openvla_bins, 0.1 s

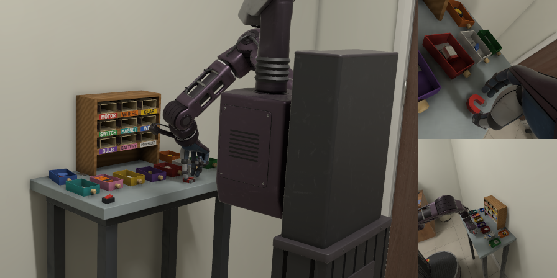R -50 96 1645, -4 98 20, 47 -16 87, 36, tips 13 15 105, 20 63 105, 5 64 106, -9 34 56, -19 34 49. Base. Camera 1297, 5 -98 -20

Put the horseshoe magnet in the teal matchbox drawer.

128 128 128 128 128 128 113 128 128 128 128 128 128 128 128 128 128 128 128 128 128 128 128 128 128
